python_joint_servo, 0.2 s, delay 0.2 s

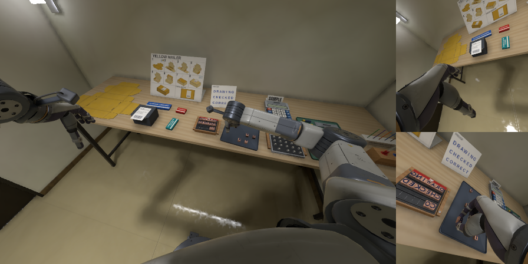R joints 57 54 -66 108 -146 91 -93, 567 -310 66, 0 0 -100, 79 -62 0, 3, tips 15 35 124, 16 62 125, 7 44 69, -10 40 61, -21 40 55. L joints 65 57 -42 121 61 -97 49, 517 260 257, 0 0 -100, -100 0 0, 96, tips 15 12 123, 21 -106 124, 4 -106 125, -13 -107 122, -28 -104 102. Torso joints 642. Base. Camera 127 -21 574, 66 -18 -73, -26 -96 0
right.servo_j([0.997, 0.941, -1.149, 1.887, -2.545, 1.588, -1.627])
right.gripper.move(0.003)
right.move_thumb(0.015, 0.035, 0.124)
right.move_index(0.016, 0.062, 0.125)
right.move_middle(0.007, 0.044, 0.069)
right.move_ring(-0.010, 0.040, 0.061)
right.move_little(-0.021, 0.040, 0.055)
left.servo_j([1.134, 0.997, -0.730, 2.119, 1.060, -1.698, 0.852])
left.gripper.move(0.096)
left.move_thumb(0.015, 0.012, 0.123)
left.move_index(0.021, -0.106, 0.124)
left.move_middle(0.004, -0.106, 0.125)
left.move_ring(-0.013, -0.107, 0.122)
left.move_little(-0.028, -0.104, 0.102)
torso.move(0.642)
base.move(0.000, 0.000, 0.000)

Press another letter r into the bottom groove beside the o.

right.servo_j([1.080, 0.728, -1.190, 1.699, -2.563, 1.561, -1.726])
right.gripper.move(0.000)
right.move_thumb(0.017, 0.052, 0.118)
right.move_index(0.018, 0.045, 0.119)
right.move_middle(0.007, 0.044, 0.065)
right.move_ring(-0.010, 0.041, 0.057)
right.move_little(-0.021, 0.041, 0.052)
